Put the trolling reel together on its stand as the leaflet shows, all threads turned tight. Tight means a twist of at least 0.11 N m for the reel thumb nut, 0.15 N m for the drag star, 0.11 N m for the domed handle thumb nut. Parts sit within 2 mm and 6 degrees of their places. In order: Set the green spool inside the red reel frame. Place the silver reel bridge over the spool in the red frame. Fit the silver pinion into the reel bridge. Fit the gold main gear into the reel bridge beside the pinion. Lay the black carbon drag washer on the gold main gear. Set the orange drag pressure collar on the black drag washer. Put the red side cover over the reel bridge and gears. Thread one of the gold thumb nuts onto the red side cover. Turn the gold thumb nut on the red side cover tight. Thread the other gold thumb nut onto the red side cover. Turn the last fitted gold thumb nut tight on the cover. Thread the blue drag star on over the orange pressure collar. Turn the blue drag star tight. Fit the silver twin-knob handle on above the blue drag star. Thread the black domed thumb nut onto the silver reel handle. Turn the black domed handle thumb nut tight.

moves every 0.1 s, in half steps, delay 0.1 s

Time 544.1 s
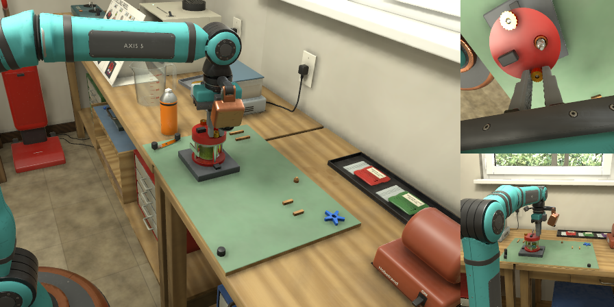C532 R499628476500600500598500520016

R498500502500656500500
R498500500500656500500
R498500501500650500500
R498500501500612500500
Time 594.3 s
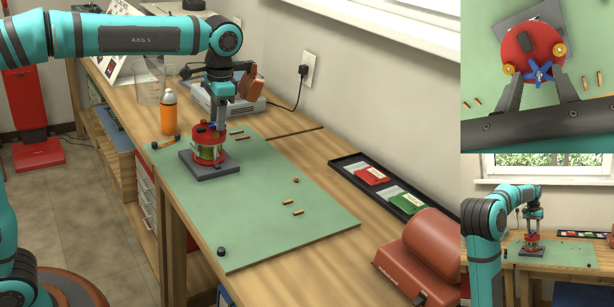C532 R500626487500600500476500597043

R494498502500652500500
R494498501500652500500
R494498502500650500500
R495498503500650500500
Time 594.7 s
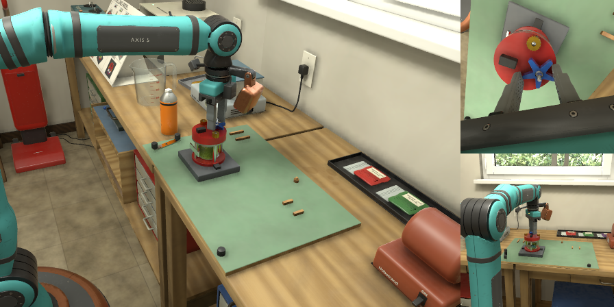C532 R499626487500600500554500584043

R496498504500650500500
R498498503500650500500
R497498503500650500500
R497498504500650500500
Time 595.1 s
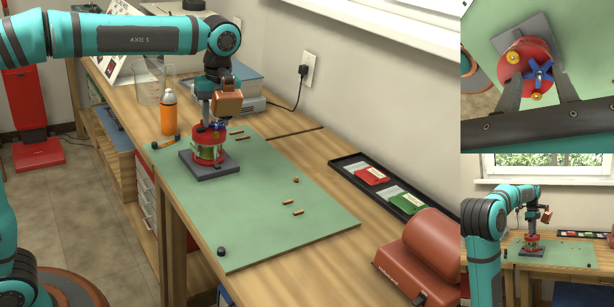C532 R499626487500600500600500510043

R498498504500650500500
R498498502500634500500
R499498503500594500500
hold
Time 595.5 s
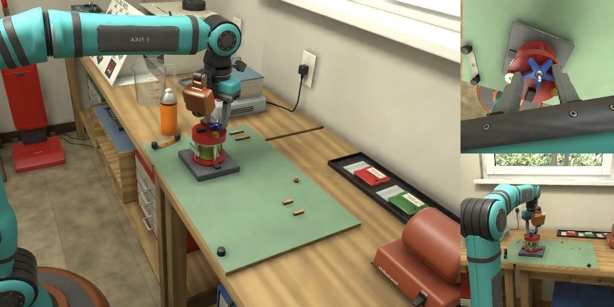C532 R499626488500600500579500439043

hold
hold
hold
hold
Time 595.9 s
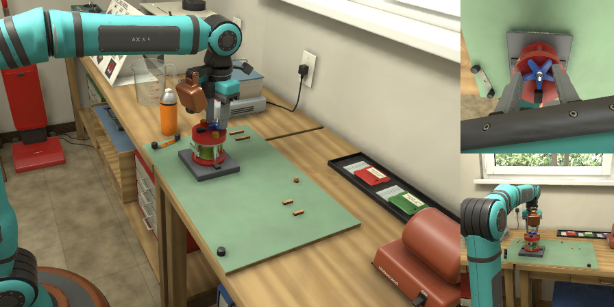C532 R499626488500600500570500429043

R494498497500502500510
R494498497500502500509
hold
hold
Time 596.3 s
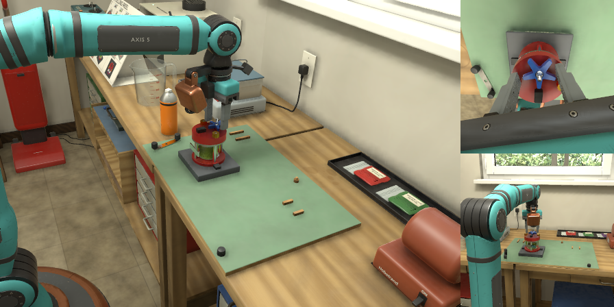C532 R499626488500600500570500428052

R499492499
R497478500
R493460502
R477440506500498500500
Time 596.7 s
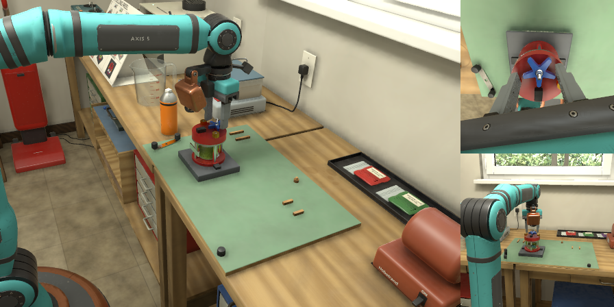C532 R499625488500600500569500428052

R455440512500496500482
R423468520500494500500
R396510527500492500500
R376552532500490500500
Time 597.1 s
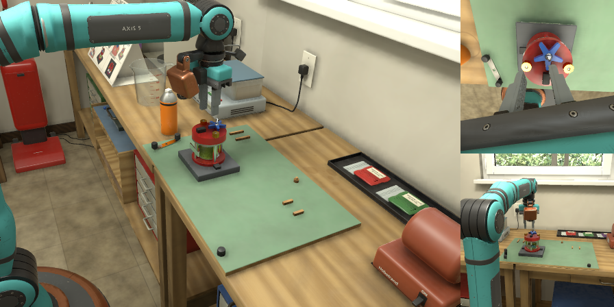C532 R492618490500600500571500429034

R368580535500488500500
R365598536500488500500
R370604534500488500500
R378602532501488501500
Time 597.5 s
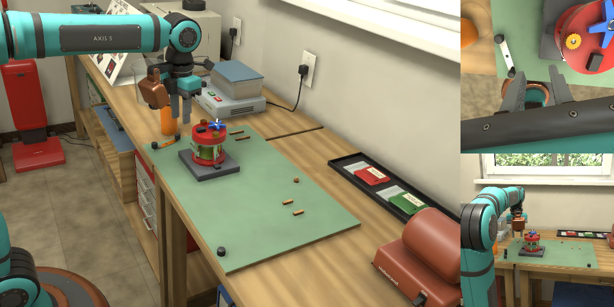C532 R472630495500600499575499433034

R396594527501490502500
R423576518
R452554511
R474530506
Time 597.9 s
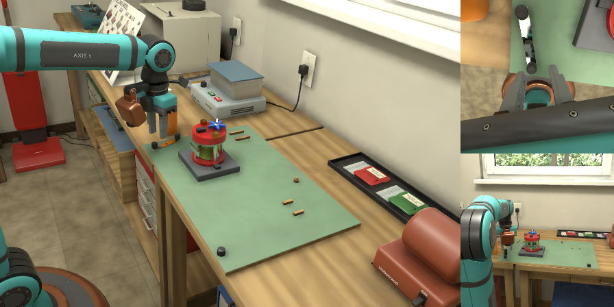C532 R456645500500600500578500437034

R488512502500498500500
hold
hold
hold
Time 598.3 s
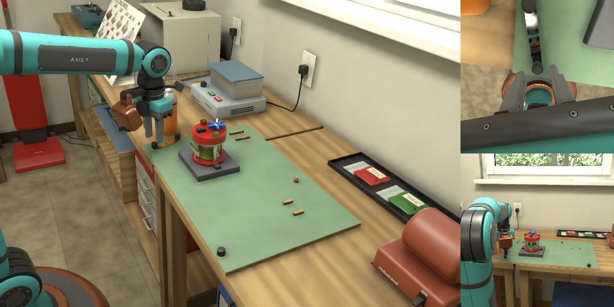C532 R455647500500600500578500438034

hold
hold
hold
R500498497
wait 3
R499514498
R499530498
